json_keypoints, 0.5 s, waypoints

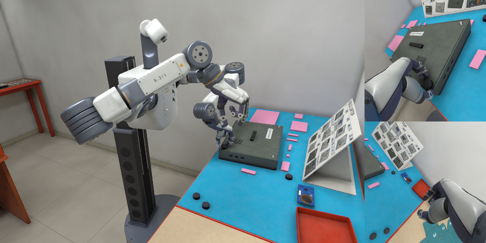R 461 -340 336, 0 0 -100, 98 18 0, 15, tips 15 25 125, 15 68 125, 6 43 74, -10 41 66, -22 39 60. L 396 -28 69, 0 0 -100, -65 -76 0, 36, tips 15 -21 124, 24 -72 125, 6 -72 125, -10 -41 66, -21 -39 59. Base. Camera 520 -978 628, -30 86 -41, 95 30 -5
{"right": {"points": [460.7, -340.4, 456.0, 443.3, -343.5, 336.0, 478.0, -337.2, 336.0], "thumb": [14.6, 25.3, 124.7], "index": [15.4, 68.0, 125.3], "middle": [6.3, 43.1, 74.3], "ring": [-9.8, 40.5, 66.4], "little": [-21.6, 39.0, 60.0]}, "left": {"points": [396.2, -27.8, 188.9, 377.5, -49.3, 69.0, 413.9, -6.7, 68.8], "thumb": [15.3, -21.2, 124.5], "index": [23.8, -72.4, 125.4], "middle": [6.2, -72.2, 125.3], "ring": [-9.7, -40.8, 65.5], "little": [-21.2, -39.0, 59.4]}, "base": [0.0, 0.0, 0.000]}

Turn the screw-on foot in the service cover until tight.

{"right": {"points": [460.1, -339.7, 456.6, 442.8, -342.8, 336.6, 477.5, -336.5, 336.7], "thumb": [14.7, 25.8, 124.8], "index": [15.0, 67.7, 125.5], "middle": [6.3, 43.2, 74.5], "ring": [-9.8, 40.6, 66.5], "little": [-21.4, 39.0, 59.5]}, "left": {"points": [395.1, -28.4, 188.2, 379.8, -46.4, 68.3, 409.5, -10.8, 68.1], "thumb": [15.3, -26.2, 124.5], "index": [23.8, -67.5, 125.5], "middle": [6.2, -67.2, 125.3], "ring": [-9.7, -40.7, 65.2], "little": [-21.0, -39.3, 59.6]}, "base": [0.1, 0.0, 0.000]}
